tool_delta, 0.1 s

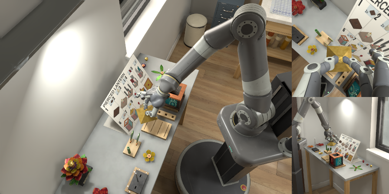R -27 1063 610, -43 90 -5, -27 -7 96, 8, tips 0 -17 175, 30 95 176, 0 15 178, -30 94 176. Base. Camera 2154, -3 84 55, 100 3 0

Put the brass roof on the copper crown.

R461531485492498515492t500529485i500500500m500455471r500500500 B500500500
